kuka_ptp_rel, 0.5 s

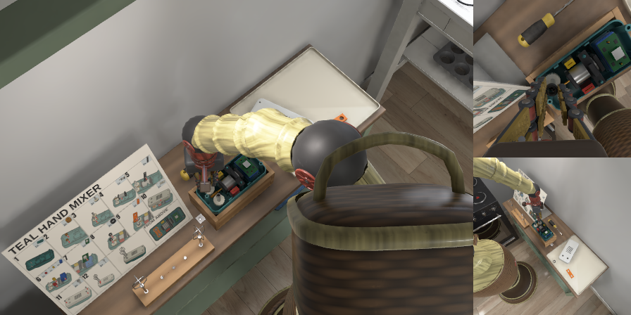R joints -29 6 37 98 0 38 43, 471 250 159, 1 1 -100, -23 -97 -1, 18. Torso joints 312. Base. Camera -38 339 1439, 39 -13 -91, -33 -94 -1

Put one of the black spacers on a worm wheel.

PTP_REL {A1 -0.02, A2 0.90, A3 0.63, A4 -0.22, A5 0.01, A6 -1.31, A7 0.01}
GRIP(13.0)
